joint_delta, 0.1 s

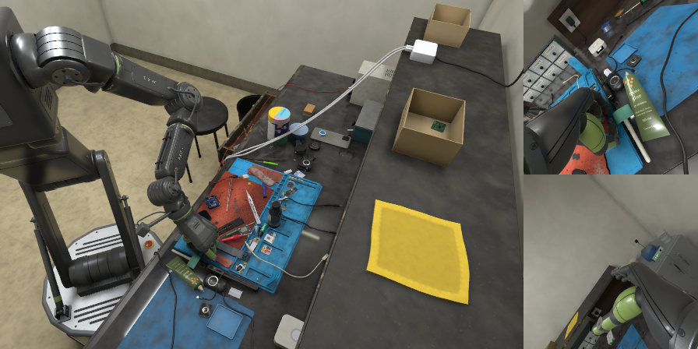R joints 37 30 -9 112 -108 51 -105, 533 -108 1246, 11 99 0, 99 -11 0, 96, tips 15 -12 123, 21 106 124, 4 106 125, -13 107 122, -28 104 102. L joints -23 48 -8 115 3 -65 74, 335 400 760, 1 -1 -100, -79 -62 0, 9, tips 17 -30 107, 18 -64 107, 6 -43 75, -10 -40 66, -21 -39 60. Torso joints 469. Camera 783 390 1578, -62 25 -74, 34 94 3

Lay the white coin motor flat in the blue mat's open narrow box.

L501500499499500500499493t500495500i500504501m500500500r501500500l500500500
